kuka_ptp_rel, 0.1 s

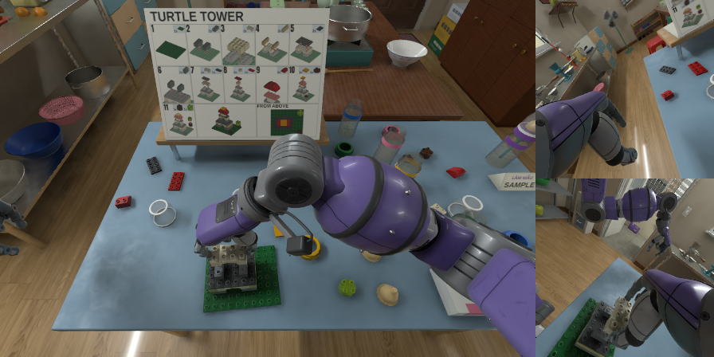R joints 66 23 -61 122 62 -79 -14, 319 71 897, -2 0 -100, -7 100 0, 39, tips 16 10 124, 16 83 126, 6 45 63, -10 43 56. L joints 14 26 45 121 35 -90 -3, 352 480 888, 0 0 -100, -94 -34 0, 26, tips 14 -18 124, 15 -75 125, 7 -44 74, -10 -40 66. Torso joints 437. Base. Head 0 52. Camera 159 0 1313, 62 0 -79, 0 -100 0

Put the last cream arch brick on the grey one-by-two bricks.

R: PTP_REL {A1 -0.36, A2 -0.01, A3 -0.39, A4 -0.68, A5 -0.30, A6 0.53, A7 -0.77}
R: GRIP(23.6)
L: GRIP(26.3)
